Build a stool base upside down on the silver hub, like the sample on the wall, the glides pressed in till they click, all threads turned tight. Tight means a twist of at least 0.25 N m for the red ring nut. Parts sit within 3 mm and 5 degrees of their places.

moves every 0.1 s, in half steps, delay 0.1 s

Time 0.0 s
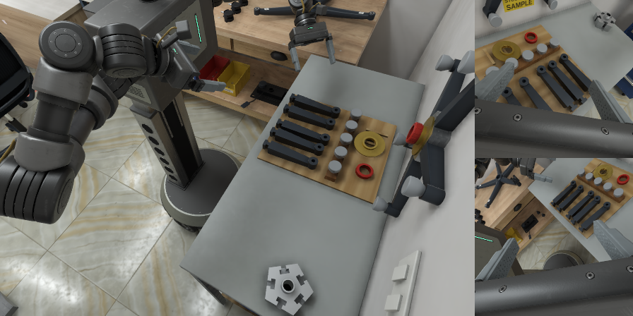C557 R477610381558563552551522417110e409601300 L554657434520558421403498474110e554636546

hold
R500496500 L500496500
R500484500e500486500 L500486500e500486500
R500470500e500470500 L500470500e500470500
R500456500e500456500 L500454500e500456500
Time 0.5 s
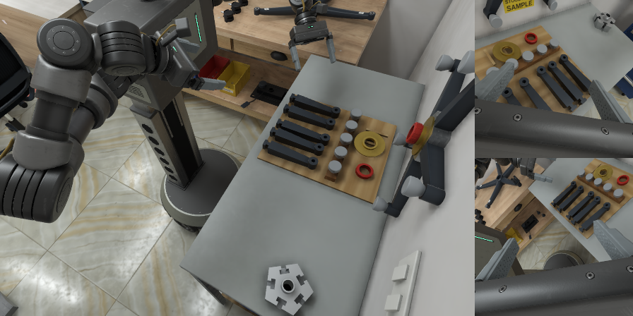C557 R477606381558563552551522417110e409598300 L554654434520558421403497474110e554633545

R498448501e503450501 L498446501e501448497
R498446501e503450501 L498446501e501448497
R500452500e500454500 L498454501e500454500
R500456500e500456500 L500456500e500456500
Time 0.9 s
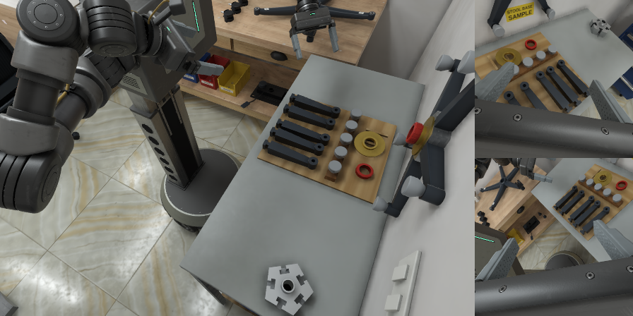C557 R477596381558563552551522417110e409588300 L554643434520558421403497474110e554623545

R500456500e500456500 L502456499e500456500
R500456500e500456500 L500454500e500456500
R500456500e500456500 L498456501e500456500
R498458501e500456500 L498458501e500458500
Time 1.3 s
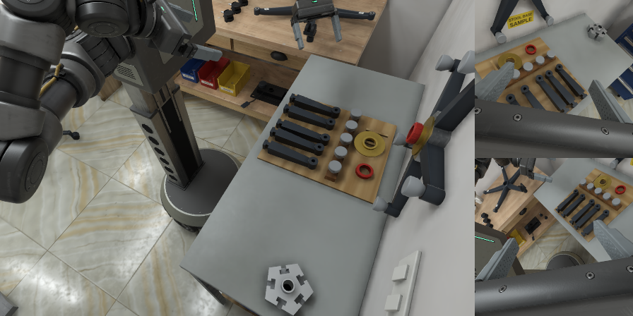C557 R477587381558563552551522417110e409579300 L554634434520558421403497474110e554614545

R498458501e500456500 L500458500e500456500
R500462500e497458499 L500462500e498460501
R500476500e497470499 L500476500e497472503
R500490500
